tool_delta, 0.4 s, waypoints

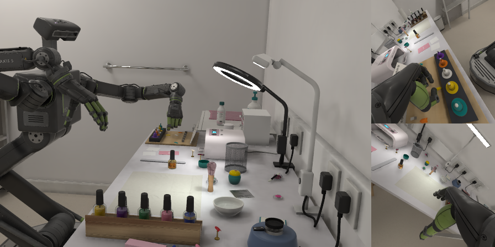R -296 252 1115, 0 100 0, 100 0 -9, 96, tips 15 -12 123, 21 106 124, 4 106 125, -13 107 122, -28 104 102. L -72 423 1800, -15 99 -2, -7 1 100, 5, tips 17 -33 107, 18 -61 108, 6 -44 74, -10 -41 66, -21 -39 59. Base. Camera 455, 1 21 98, 100 -3 0

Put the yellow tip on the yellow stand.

R500500500500500500500 L495500529499500503501t500500500i500500500m500500500r500500500l500500500 B500500500
